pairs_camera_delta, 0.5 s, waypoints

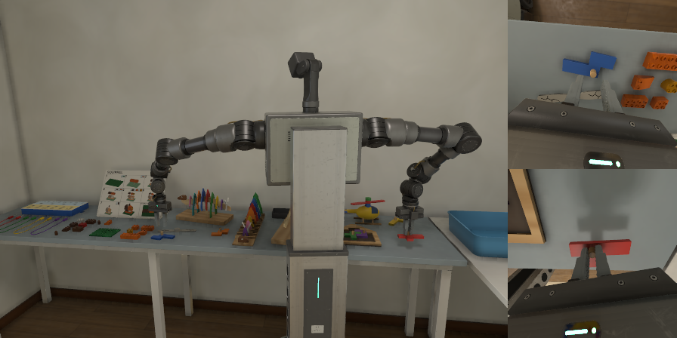R 714 293 1579, 2 98 21, 100 -4 8, 13. L -479 286 1766, 2 98 21, -95 -4 32, 33. Base. Camera 1450, -2 -98 -21

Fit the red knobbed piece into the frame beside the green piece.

R: position x=-65 y=-61 z=+133 rotation rx=-0.8 ry=-33.8 rz=-7.3 grip=-12 | L: position x=+0 y=+0 z=+1 rotation rx=-0.1 ry=+0.0 rz=+0.0 | base forward=+0 left=+0 turn_left=+0.0
